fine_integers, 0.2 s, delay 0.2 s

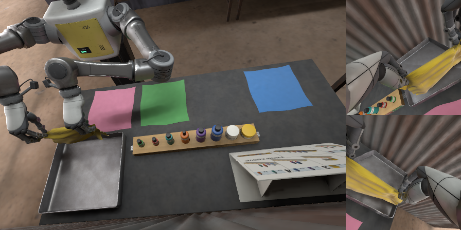R 656 -93 202, 1 0 -100, 100 0 1, 3, tips 18 44 134, 25 59 136, 6 67 134, -11 57 131. L 656 92 202, 1 0 -100, -100 0 -1, 0, tips 17 -40 135, 26 -54 136, 6 -53 136, -11 -51 131. Base. Camera 960 485 759, -50 -8 -86, 6 99 -12
65575,-9309,20241,22181,22203,137,261,1753,4416,13370,2459,5934,13598,648,6659,13399,-1143,5733,13081,65553,9221,20177,-22118,22213,-18,0,1681,-4046,13491,2553,-5365,13559,591,-5299,13616,-1132,-5110,13110,0,0,0

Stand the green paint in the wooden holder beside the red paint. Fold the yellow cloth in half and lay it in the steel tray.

65499,-9131,20308,22171,22180,122,0,1844,5963,12772,2275,4731,13168,644,6587,13416,-1145,5726,13083,65465,9422,20220,-22121,22227,-56,0,1865,-5989,12772,2226,-4252,13149,561,-4551,13226,-1133,-5159,13084,-18,-73,-5
